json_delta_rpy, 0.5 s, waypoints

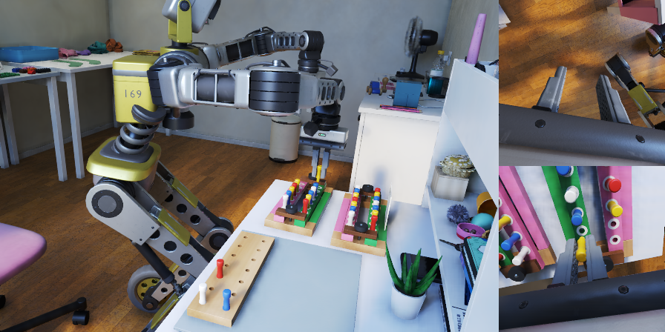R 420 -182 85, 0 0 -100, -92 38 0, 11. L 418 127 182, 0 0 -100, -83 -56 0, 39. Base. Camera 199 -1128 448, 4 94 -35, 100 -2 5

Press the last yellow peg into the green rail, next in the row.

{"right": {"position": {"x": 0.5, "y": 0.7, "z": -11.0}, "rotation": {"roll": 0.1, "pitch": -0.1, "yaw": 0.0}, "grip": 0.00}, "left": {"position": {"x": -1.0, "y": -0.4, "z": 0.0}, "rotation": {"roll": -0.4, "pitch": 0.0, "yaw": 0.3}}}
